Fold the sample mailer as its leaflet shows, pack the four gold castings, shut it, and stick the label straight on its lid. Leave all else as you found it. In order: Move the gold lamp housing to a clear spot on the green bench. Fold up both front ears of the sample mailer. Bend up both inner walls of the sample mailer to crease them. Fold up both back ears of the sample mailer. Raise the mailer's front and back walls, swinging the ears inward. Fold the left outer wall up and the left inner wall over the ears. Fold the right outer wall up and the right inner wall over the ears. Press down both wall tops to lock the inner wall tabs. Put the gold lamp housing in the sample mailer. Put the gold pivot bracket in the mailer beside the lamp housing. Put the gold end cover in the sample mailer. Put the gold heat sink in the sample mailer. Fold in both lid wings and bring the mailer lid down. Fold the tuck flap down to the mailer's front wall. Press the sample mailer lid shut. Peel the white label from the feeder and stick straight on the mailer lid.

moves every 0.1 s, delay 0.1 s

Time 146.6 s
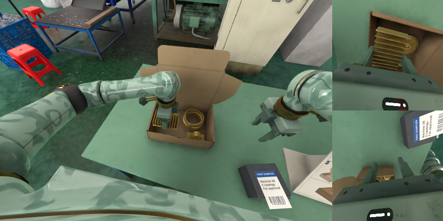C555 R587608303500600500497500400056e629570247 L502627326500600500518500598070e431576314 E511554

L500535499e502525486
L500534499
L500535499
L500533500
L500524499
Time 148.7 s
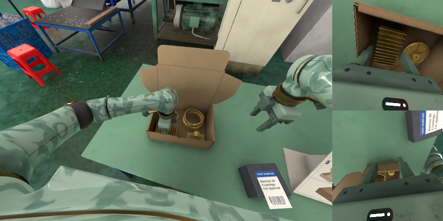C554 R585602313495600500494499400056e627568254 L501642326500600501517499598077e432586307 E511554

R491474545500504505500 L498451501499501499500
R491474545500504505500e477488537 L497452503499500498500
R491474545500504506500e475488535 L493453507498500497500
R491474545501505506500e473485534 L490451511498500497500
R491474545501505505500e470482533 L488450514499500498500
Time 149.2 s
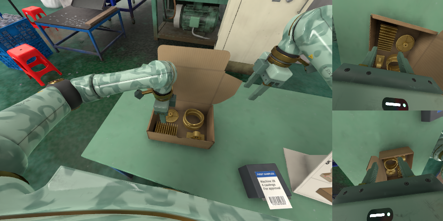C555 R581589338484599499487497401056e616561274 L499617328504600499518500598056e428572315 E511554

R492476542501504504500 L487449516499500498500
R494485526501502503500 L486449516499501497500
R498494509501501501500 L486448516498501497500e488469504
L486450516498500498500
L487454517499500498500
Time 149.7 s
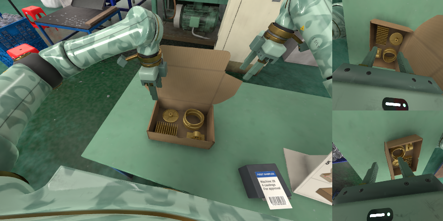C555 R578581352479598500482496402056e604553286 L493590337509600497518502598056e421555319 E511554

L486465519499500497500
L485474522499500497500
L485485526499500497500
L485495529499500497500
L484505534499500497500
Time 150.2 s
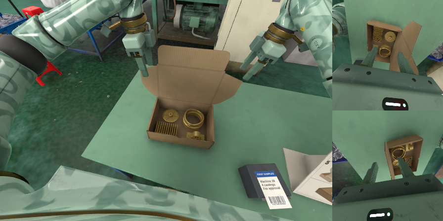C554 R578581352479598500482496402056e604554286 L485575349515599494518503598056e417544319 E511554

L482512539500500498500e506514501
L481517543500500498500
L482518541500499497500
L488512526
L496504508501500500500
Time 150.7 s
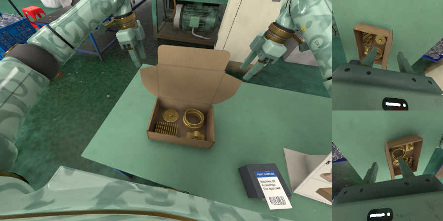C555 R578581352479598500482496402056e604553286 L475582370520598492518504598056e421550320 E511554

L500500500
hold
hold
hold
R497514500500500500495 L503514498500500500495
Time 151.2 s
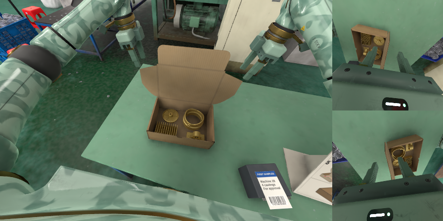C555 R578581352479598500482496402056e604553286 L475582371520598493518503598056e422550320 E511554

R494529499 L506528497
R492536499500500500495 L508535497500499500495
R493532500 L508532497
R496519500500500500495 L505520497500500500494
hold
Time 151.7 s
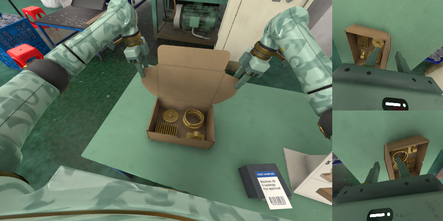C555 R575595352479598500482496402040e602562285 L478597369519598493518504598040e423559319 E511554

R500500499
R500500499501500500495 L499499500500500500495
hold
R500499499500500500495 L500499499500500500495
L500499499
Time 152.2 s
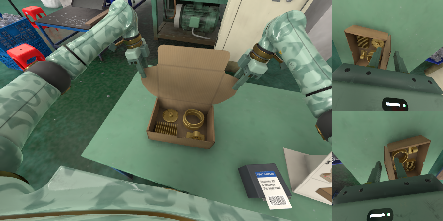C555 R575596352479598501482497402030e602564284 L478598369520598493518504598030e423560318 E511554

R500499500500500500495 L500500499500500500495
L500500500
R500499499500500500495 L500499500500500500495
R500499499
R500499499500500500495 L500499499500500500495
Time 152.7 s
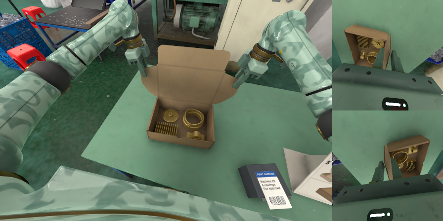C555 R575596352479598500482496402020e602564284 L478597369520598493518504598020e424560318 E511554

hold
R500500500500500500495 L499500499501500500495
hold
R499499499500500500497 L500500500500500500497
hold
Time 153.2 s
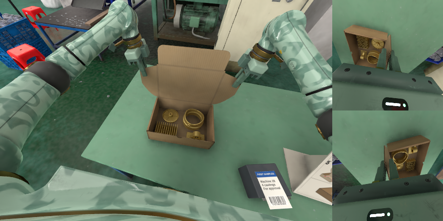C554 R575596352479598500482496402005e602564285 L478598369520598493518503598003e423560318 E511554

R500500499500500500497 L500499499500500500497
L500499499
R500500499
L500499500500500500505
hold
R500500499500500500505
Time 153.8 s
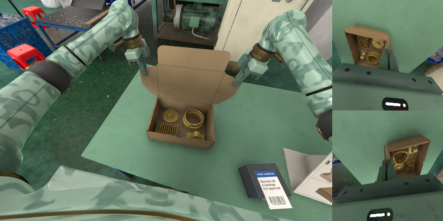C554 R575596352479598501482497402002e602564284 L478598369519598493518504598002e423560318 E511554

hold
hold
hold
hold
R499500495500507500500 L499499495501492500500
R498500490501516499500 L499499489502483500500
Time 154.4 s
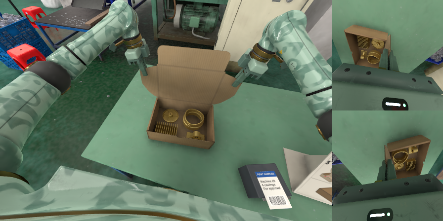C555 R575596352479598501481497402003e602564284 L478598369519598493517504599003e424560318 E511554

R496500485502523499500e516510484 L499499485503476499500
R494500483502528500500e516509484 L500499483502472499500
R492500484501530500500e515505485 L502499483502470499500
R491500485501531500500e512501488 L504499483502470499500e486502493
R489501486501530500500 L505500483502470499500e490501495
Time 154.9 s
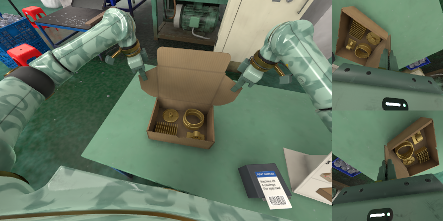C555 R572596344484598515438502422003e610568276 L478598361520598508469499595003e413561314 E511554

R488501487501530501500 L507500484502470498500e493499497
R487502487502530501500 L508501484502470498500e496498499
R486502488503530501500 L509501484503470498500e499498500
R486503489504530502500 L510502485503470497500
R485503490504530502500 L511502486503470496500
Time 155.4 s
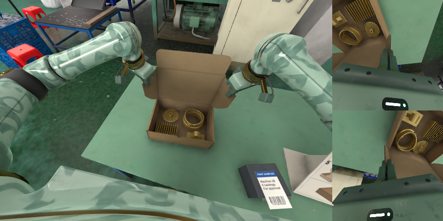C554 R565597338495596527405504468003e614568273 L482599353514596523423496563003e409561313 E511554

R485504491505530502500 L512503487504471496500
R485505492506529503500 L512504487505471495500
R486506491509525503500e494506503 L510506486507474494500
R488509489511521503500 L508508486510479493500
R491513485515513501500 L503512483514487493500
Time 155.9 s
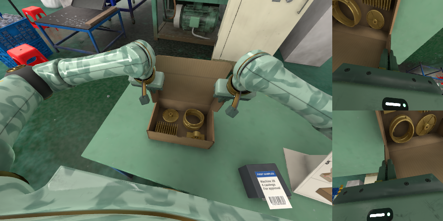C554 R557599333508591541402500519003e612567274 L488601346507591541401500516003e413560315 E511554

R494517482518506499500 L499516481517494494500
R496522481520502498500 L497521481519498495500
R497524481521501498500 L497524481520499495500
R498526483521501497500 L497526483521499495500
R498527485521501497500 L497527486521499495500
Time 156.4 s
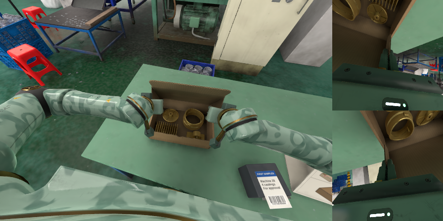C554 R554609324515569570404495526003e613580264 L488610336510569571401505509003e411573309 E511554

R499528487521500497500 L497527488520499495500
R500527490520500497500e500512482 L497526491519500496500
R500524492517500497500e498509489 L497524494517500498500
R501520495512499497500 L498520496513500499500
R501512497506499498500 L498512498506500499500
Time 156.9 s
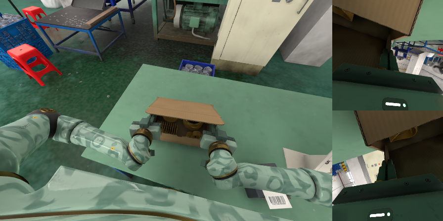C554 R553622318519537591403493523003e613590253 L486623330514537592401507513003e410586299 E511554

R501505499 L499505500501500500500
hold
hold
L499502500499500500515
hold
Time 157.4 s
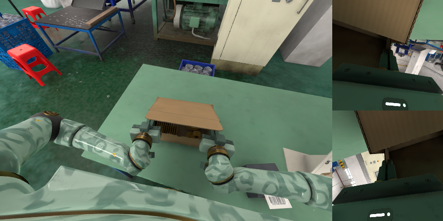C554 R553623318519533592403494522003e612591252 L486625329515533593401507513003e411588298 E511554

hold
hold
L500498497
L497491479e497506493
L492485462501502500503e493509486
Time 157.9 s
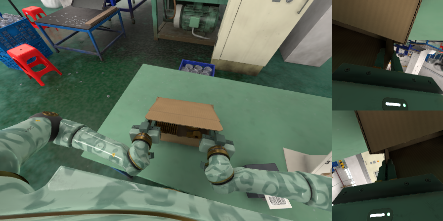C554 R553623317519534592403494522003e612591252 L486625328515534593401507513018e411588297 E511554

L488486470507510502500e484493495
L486490487515518505503e475474505
L485493496518522506500e468467503
L486494496518523506503e465469496
L489493496519524507500e467472492
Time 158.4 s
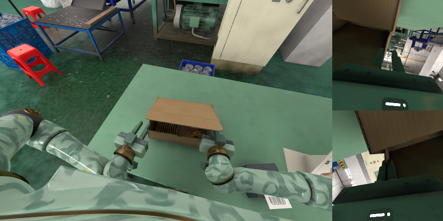C554 R553624317519534592403494522003e612591252 L479619317538517591408496539027e400582295 E511554

L492492497519524507503e470473489
L495491497519524506500e473475487
L497491497519524506503e477478486
L498491497519524507500e480480486
L499490497519524507503e483481488
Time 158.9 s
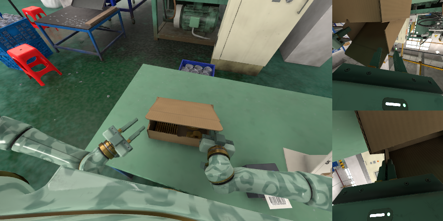C554 R554623318519534592403494522003e612591252 L476615315573496568435468568033e385568290 E511554

L500489498519524506500e486483490
L501488498518524506500
L502487499518524507500
L502486500519524507505
L503485501519525506500
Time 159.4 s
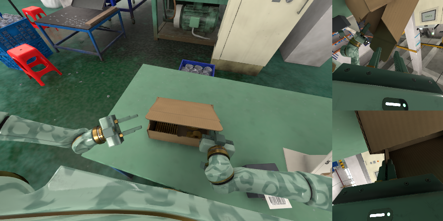C554 R554624318519534592403494522003e612591252 L476609314596490528472438573041e379559287 E511554

L503483502518525506503
L503482503518524507500
L505483502517522506500e512477521
L513490499511514503500
L522496496504505501496
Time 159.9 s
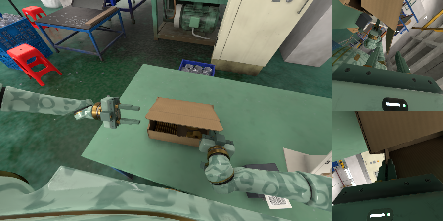C554 R554623317519534592403494522003e612591252 L478600316599499484508416553044e383548295 E511554

L527498494
L526499495500500500493
L516499497
L505500499500500500493
hold
